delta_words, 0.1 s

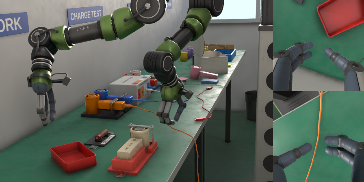R 108 428 1232, 0 100 0, -65 0 -76, 24, tips 0 -21 129, 12 20 131, -12 20 131. L -291 346 1086, 1 100 0, -1 0 -100, 24, tips 0 21 146, 12 -20 146, -12 -21 147. Base. Camera 1263, -1 24 97, 100 5 0

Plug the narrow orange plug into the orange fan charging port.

R left 1 down 9 open 2t500499501i500500500m500501500 L right 0 open 1t500499500i500500501m500500500 B500500500
